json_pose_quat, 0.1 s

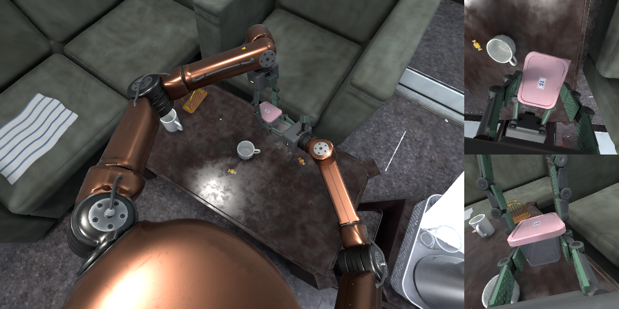R 749 186 590, 24 90 -35, 97 -26 0, 55. L 755 205 633, -9 -32 -94, 97 -26 0, 75. Camera 286 33 1368, 29 21 -93, 59 -81 0
{"right": {"position": [0.749, 0.186, 0.590], "rotation": [0.345, -0.652, -0.502, -0.452], "gripper": 0.055}, "left": {"position": [0.755, 0.205, 0.633], "rotation": [0.104, 0.783, 0.598, -0.136], "gripper": 0.075}}

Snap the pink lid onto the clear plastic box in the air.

{"right": {"position": [0.750, 0.188, 0.596], "rotation": [0.348, -0.650, -0.499, -0.455], "gripper": 0.031}, "left": {"position": [0.753, 0.199, 0.618], "rotation": [0.105, 0.783, 0.599, -0.135], "gripper": 0.060}}
